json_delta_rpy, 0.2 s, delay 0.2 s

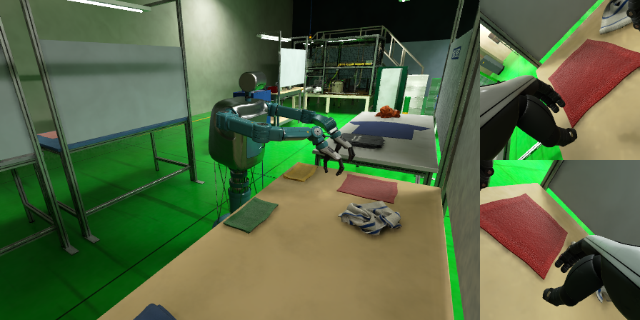R 681 -104 902, 0 0 -100, 100 0 0, 43, tips 15 18 125, 21 76 125, 4 76 125. L 682 107 903, 0 0 -100, -100 0 0, 43, tips 15 -18 124, 21 -76 125, 4 -76 125. Base. Camera 1016 -1402 1435, -55 77 -34, 82 57 -3

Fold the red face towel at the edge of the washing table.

{"left": {"grip": 0.44}, "base": {"forward": 49.3, "left": -4.3, "turn_left": 0.0}}
